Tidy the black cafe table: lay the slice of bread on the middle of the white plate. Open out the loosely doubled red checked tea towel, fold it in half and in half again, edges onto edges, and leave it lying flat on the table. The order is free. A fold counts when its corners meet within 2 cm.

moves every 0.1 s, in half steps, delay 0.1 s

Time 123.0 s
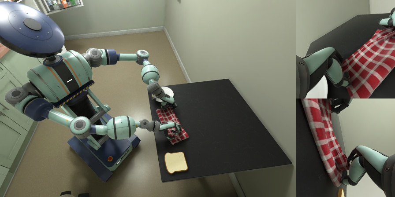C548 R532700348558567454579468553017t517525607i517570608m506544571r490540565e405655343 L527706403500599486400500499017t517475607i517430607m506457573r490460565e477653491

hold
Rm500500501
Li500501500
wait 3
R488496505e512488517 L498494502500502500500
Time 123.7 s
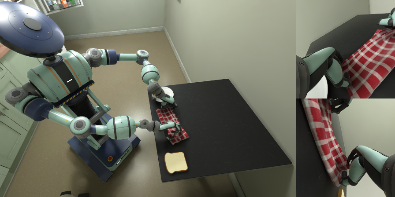C548 R532700348558567454579468553018t517524607i517570608m506544574r490540566e405655343 L527706403500599486400500499018t517476606i517430607m506456574r490460566e477653491

R492478505 L502476502502506500500
R496454504500500502500 L508454501504512500500t499502500i499498500
R490442505503502506500 L508442499506520499500t499505500i499494500
R480438502505502508500e503466488 L506442499506528499500t499508501i499491501
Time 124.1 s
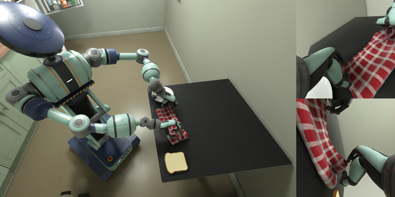C548 R533694348558567454579469553018t517524607i517570608m506544575r490540566e406651342 L528700403499599488400500506020t517477606i517429607m506456574r490460566e478651492

R464450498507504511500 L500454496506532499500t499510506i499490506
R451466495510506515500 L493468493506534497500t499511511i499490511
R445472492512506517500 L491480489506536497500t499511514i499490514
R443474492512506517500 L491482489506536497500t500509512i500494511
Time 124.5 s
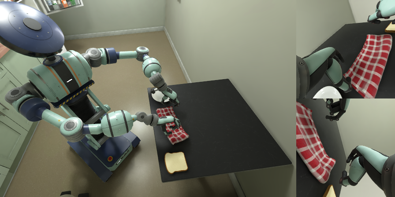C548 R526684347550575456583473548018t517524607i517570608m506544575r490540566e404643333 L528692402498600493405500530039t515490615i515416617m506456574r490460566e478647493

R445474492514508517500 L489482489504536498500t501506507i500498506
R445476490514508519500 L487482491504536498500t501502502i500497502
R443476490514508517500 L489484491504534498500t500501501
R439476490512508515500 L491488491504536498500i500498500
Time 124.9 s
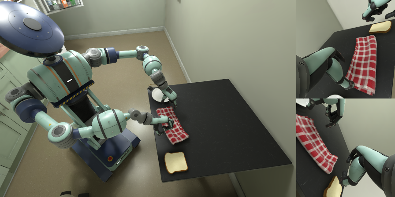C548 R515679345538584462589479541018t517524607i517570608m506544575r490540566e398638323 L526688399498600497416500554049t516497624i515409625m506456574r490460566e478645494

R435480491511506513500e472484465 L491492489504536498500t499501500
R432484489509506511500 L491496491504536496500
R426484488507504509500 L493502491502536496500
R423486490507502507500 L495506492502536498500
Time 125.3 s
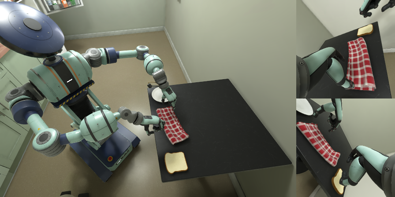C548 R501675342529590467592484536018t517524607i517570608m506544575r490540566e391633314 L525687397501600500434500575051t515498625i515408625m506456574r490460566e478644494

R423490490507502505500 L495508492502534498500e509506473
R427492490505502506500 L495508492502534498500e509504473
R433492491 L495508492500530498500
R441492494502500504500 L495506494500526498500
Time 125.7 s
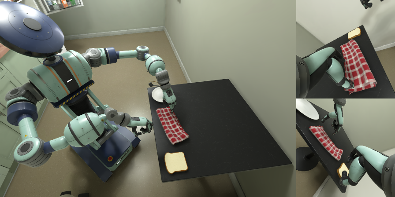C548 R485673340525592470593486534018t517524607i517570608m506544575r490540566e380632304 L525689395502600501455500589051t515498624i515408625m506456574r490460566e479644493

R455494495 L496504496500520500500
R465494496502500502500 L498502498500514500500
R480496500 L498502500500508500500
hold
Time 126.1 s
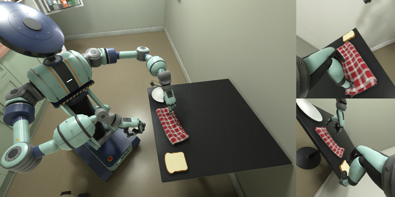C548 R476672338524593471593486534018t517524607i517570608m506544575r490540566e372632299 L524690394503600501467500594051t515498624i515408625m506456574r490460566e479645491

hold
hold
hold
hold
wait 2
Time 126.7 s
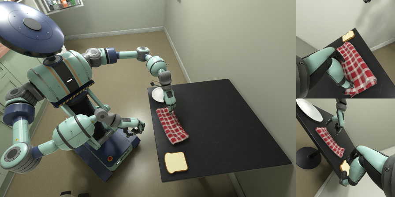C548 R476672338524593471593486534018t517524607i517570608m506544575r490540566e372632298 L524690394503600501467500595051t515498624i515408625m506456574r490460566e479645491

hold
L479504492500502500500
L462512480
L451518473498504502500
L449518473498504504500
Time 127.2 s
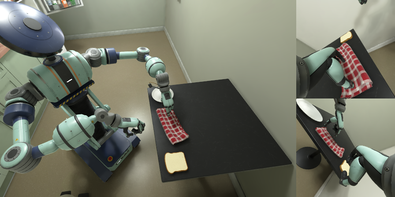C548 R476672338524593471593486534018t517524607i517570608m506544575r490540566e372632298 L520692391502600501469500595051t515498624i515408625m506456574r490460566e479646491

L456520479
L468524483498502502500
L483526494
L496526500
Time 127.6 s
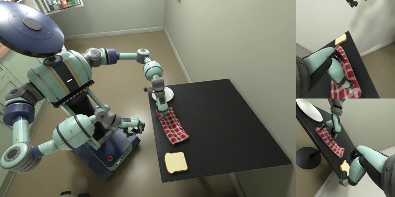C548 R476672338524593471593486534018t517524607i517570608m506544575r490540566e372632298 L512697386500600500471500596051t515498624i515408625m506456574r490460566e479649489

L504522504
L509518505
L509514507
L507514507
